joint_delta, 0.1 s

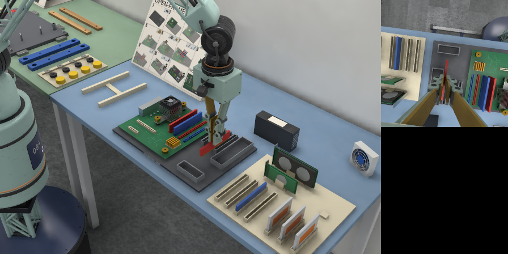R joints 11 36 105 -1 39 -56, 771 -149 880, 1 -2 -100, -71 70 -2, 6. Torso joints 20. Base. Camera 700 -1223 1744, 0 79 -61, 100 1 1

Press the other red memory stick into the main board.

R469481544511484522494 B500500500
